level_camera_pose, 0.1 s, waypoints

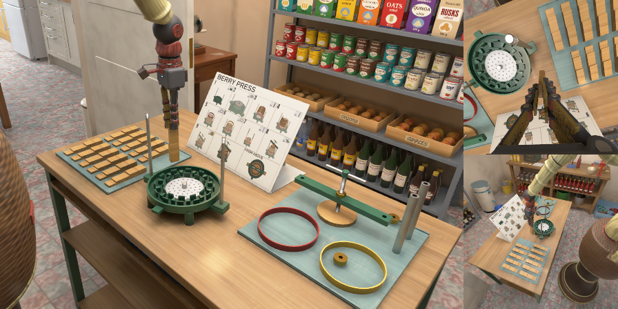R -158 480 1056, 2 100 1, -51 0 86, 7. Base. Camera 678, 2 48 88, 100 -4 0
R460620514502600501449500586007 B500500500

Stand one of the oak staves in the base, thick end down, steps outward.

R464613508502600500493500600000
